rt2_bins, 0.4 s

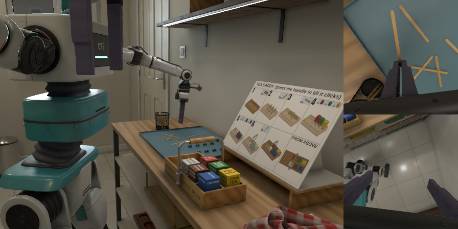R 288 -359 417, 0 0 -100, 0 -100 0, 128. L 339 667 76, -8 -1 -100, 15 -99 0, 6. Base. Camera 454 -798 432, -11 97 -21, 99 11 1

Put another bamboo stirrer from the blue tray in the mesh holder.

0 128 128 128 128 128 128 0 113 133 157 124 157 79 255 128 128 128
